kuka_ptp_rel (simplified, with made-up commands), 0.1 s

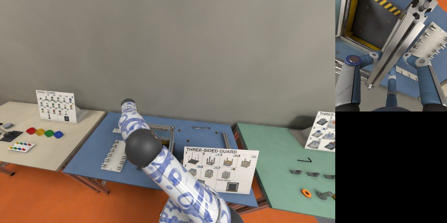R joints -71 49 -39 72 29 71 -59, 424 419 241, -1 -5 -100, -2 100 -5, 27, tips 0 -28 146, 14 11 144, -14 11 144. Torso joints 583. Base. Camera 23 165 854, 73 12 -67, 16 -99 0

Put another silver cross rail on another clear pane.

PTP_REL {A1 0.02, A2 0.17, A3 0.07, A4 -0.09, A5 0.04, A6 -0.09, A7 0.06}
GRIP(12.6)
